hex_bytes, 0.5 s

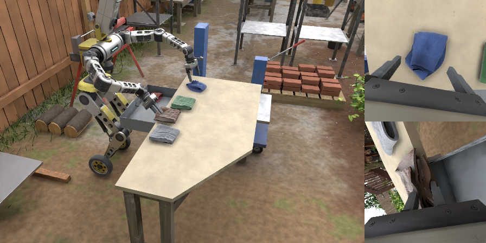R -136 1027 1619, 66 63 -41, -54 78 33, 27. L 103 953 2014, 27 96 -8, -50 6 -87, 110. Base. Camera 1803, 1 56 83, 100 -1 0

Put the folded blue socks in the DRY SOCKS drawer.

7FF7FA7FF800800800DF18557DD85F81D81C7AB000800800800
